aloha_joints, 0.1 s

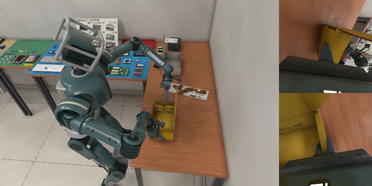R joints 87 24 -119 112 42 -69 107, 451 -74 21, 50 -1 -86, -2 -100 0, 9. L joints 78 59 -99 93 130 -53 12, 460 191 82, -1 -71 -71, -1 -71 71, 0. Torso joints 389. Base. Camera 506 -780 1099, -16 70 -70, 99 15 -8
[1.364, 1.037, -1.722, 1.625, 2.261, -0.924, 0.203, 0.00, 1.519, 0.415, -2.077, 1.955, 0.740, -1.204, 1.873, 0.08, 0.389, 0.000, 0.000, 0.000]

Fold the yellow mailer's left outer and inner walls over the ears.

[1.360, 1.029, -1.726, 1.622, 2.260, -0.927, 0.203, 0.00, 1.496, 0.407, -2.088, 1.944, 0.684, -1.195, 1.903, 0.00, 0.388, 0.000, 0.000, 0.000]
